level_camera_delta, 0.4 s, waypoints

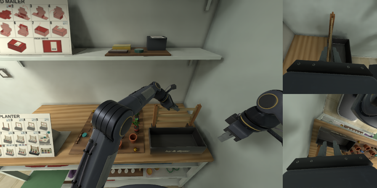R 353 387 219, -8 98 16, -90 0 -44, 21. L 233 439 448, 75 67 0, 1 0 -100, 17. Base. Camera 720, 0 59 81, 100 0 0

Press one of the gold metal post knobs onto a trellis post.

R480512507497502500500 L413457471515521508500
